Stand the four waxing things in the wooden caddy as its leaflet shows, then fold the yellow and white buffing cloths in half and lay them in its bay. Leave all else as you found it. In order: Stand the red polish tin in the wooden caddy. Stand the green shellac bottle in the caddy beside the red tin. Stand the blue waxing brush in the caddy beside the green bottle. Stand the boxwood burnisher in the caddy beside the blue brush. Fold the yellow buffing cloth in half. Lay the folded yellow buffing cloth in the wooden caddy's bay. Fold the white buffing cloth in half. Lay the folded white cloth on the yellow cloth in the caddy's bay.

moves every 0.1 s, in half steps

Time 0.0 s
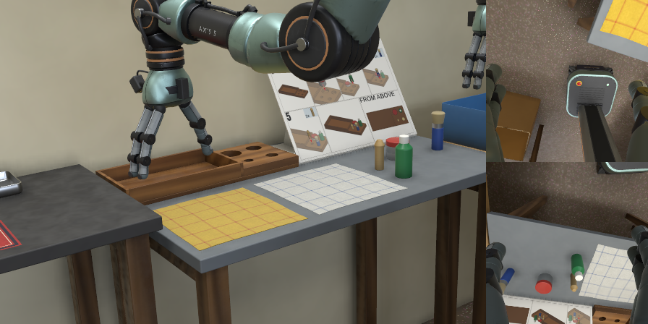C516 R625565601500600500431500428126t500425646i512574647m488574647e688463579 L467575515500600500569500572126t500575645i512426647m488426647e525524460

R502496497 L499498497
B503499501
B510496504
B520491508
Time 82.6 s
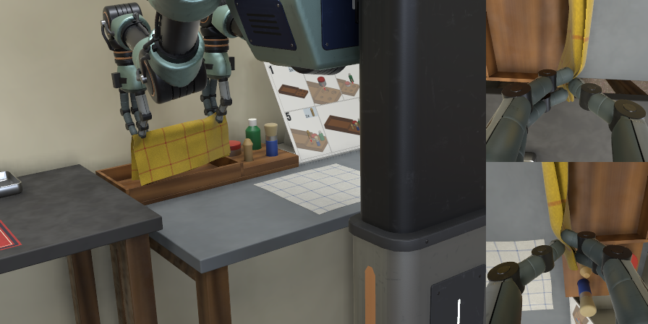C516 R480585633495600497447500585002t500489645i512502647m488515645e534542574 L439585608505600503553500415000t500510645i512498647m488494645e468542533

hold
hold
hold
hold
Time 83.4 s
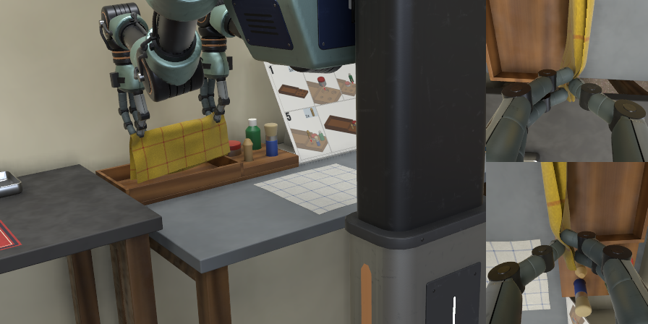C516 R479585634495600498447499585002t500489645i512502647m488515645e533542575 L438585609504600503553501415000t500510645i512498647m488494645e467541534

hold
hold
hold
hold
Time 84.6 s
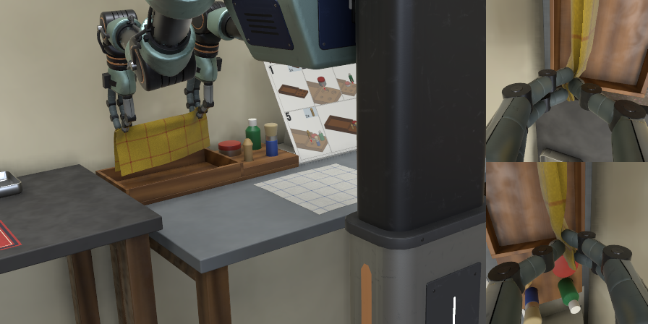C516 R468586654479595524450468580002t500490645i512502647m488514645e533537580 L426586629488595530550532419000t500510645i512498647m488494645e464537537

R478522539518500512500 L478520536521500512500
R487536523515500510500m500498499 L485538521516500509500
R497546505510500507500 L495548507508500506500
R505548493 L503548495
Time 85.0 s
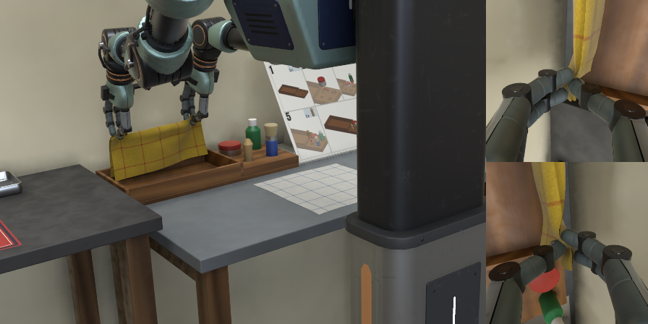C516 R464592660473590533452457577001t500490645i512502647m488514645e534537580 L423592635482590540548543423000t500510645i512498647m488494645e463536537

R512544482497500498500m500499500 L512544479497500498500
R520542470490500493500 L519540469492500494500
R523540463487500491500 L523538463488500492500
R524536461487500491500 L524538461487500491500
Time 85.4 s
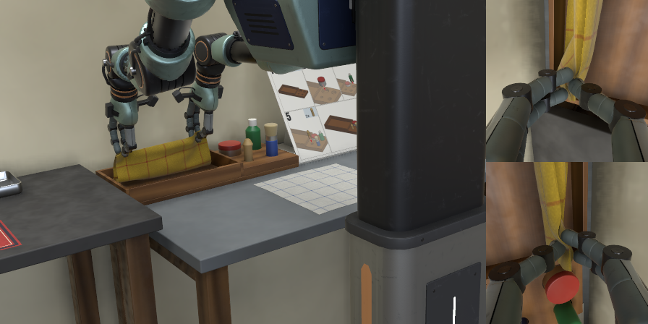C516 R467603655476593529451463579001t500490645i512502647m488514645e535540579 L426603630484592535549538422000t500510645i512498647m488494645e464540535

R525534459485500490500 L525536459484500491500
R525536459485500490500 L525536459482500490500
R525536459484500491500 L525536459485500490500
R524536461484500491500 L523534460485500490500
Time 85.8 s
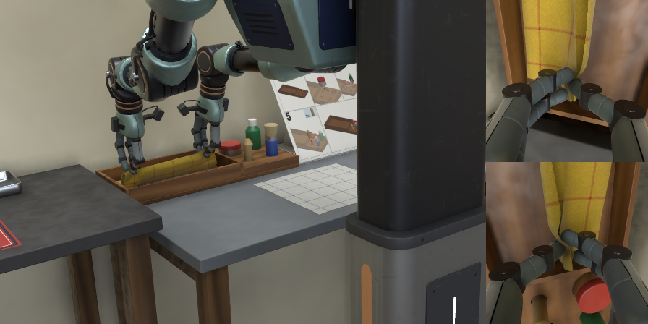C516 R472611647482597519449474582001t500490645i512502647m488514645e536542577 L431611622491596525551526418000t500510645i512498647m488494645e465542534

R525534464485500490500 L523534463485500490500
R521526469488500492500 L519526469488500492500
R514514480493500495500 L513516477
R506504492497500498500 L505502489497500498500
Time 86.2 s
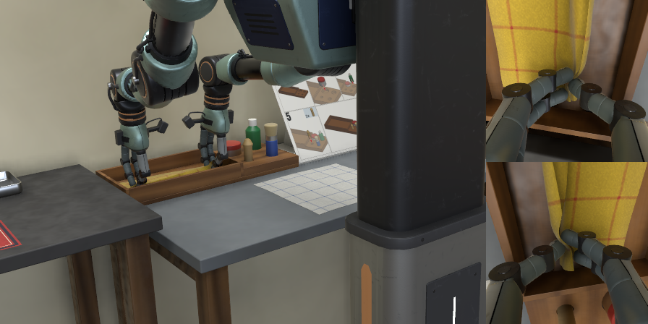C516 R476617641487599511448484584001t500490645i512502647m488514645e536544577 L434617616496598517552517416000t500510645i512498647m488494645e465543533

R502496497 L502496497
hold
hold
hold
Rt500504498i500496497m500501500 Lt500497498i500503498m500498500
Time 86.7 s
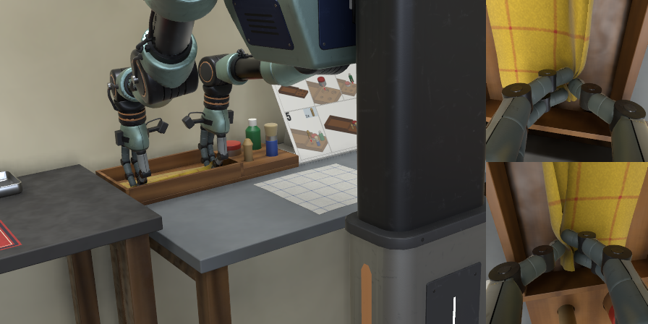C516 R476617641488599510448485584001t500490645i512502647m488514645e536543577 L435617616496599516552515416000t500510645i512498647m488494645e465542533

Rt500497500i500507499m500503501 Lt500503500i500493499m500493501
Rt500491500i500515499m500505501 Lt500509501i500485500m500488502
Rt500489501i500516500 Lt500510501i500483500m500489501
Rt500492501m500503501
